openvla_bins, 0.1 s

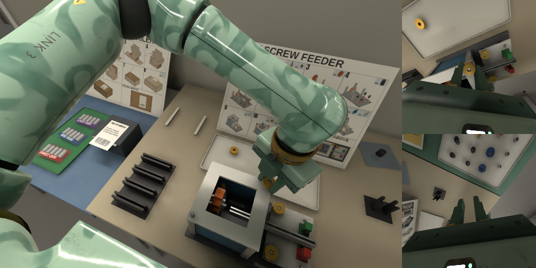R 546 185 265, 0 65 76, 26 73 -63, 22. L 150 105 429, -2 64 77, 51 66 -54, 25. Base. Camera 1383, 0 -65 -76

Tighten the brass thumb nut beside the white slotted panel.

128 128 128 128 128 128 50 128 128 128 127 154 158 37 128 128 128
